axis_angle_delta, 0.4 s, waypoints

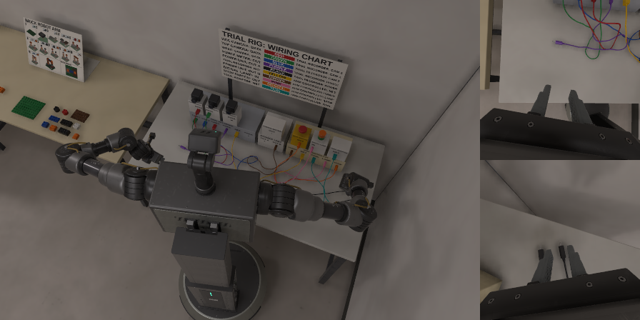R 387 -681 60, 15 -47 -87, -95 -30 0, 29. L 393 341 211, 34 -16 -93, -42 -91 0, 36. Base. Camera -463 -198 1874, 47 7 -88, 13 -99 -1

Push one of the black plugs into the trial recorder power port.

right position: 0.0 -0.2 -4.2; rotation: 0.00 0.01 -1.00 0.5
left position: 0.0 0.0 0.0
base: 0.0 0.0 0.0
